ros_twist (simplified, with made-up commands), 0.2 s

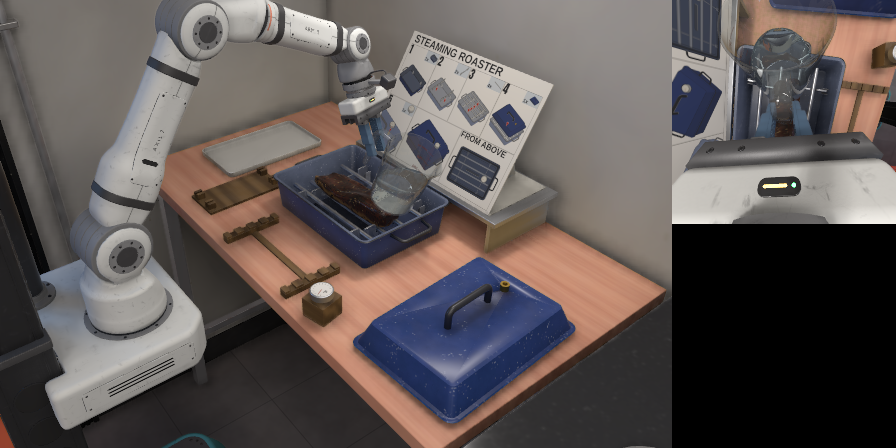R 644 -30 1076, 7 -33 -94, -98 -22 0, 22. Base. Camera -194 -1014 1781, 49 66 -57, 80 -60 -2

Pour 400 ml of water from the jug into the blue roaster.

twist: {linear: {x: -0.074, y: 0.201, z: 0.005}, angular: {x: 0.01, y: 0.00, z: -0.11}}
gripper: {position: 0.000}
cmd_vel: {linear: {x: 0.000, y: 0.000}, angular: {z: 0.00}}
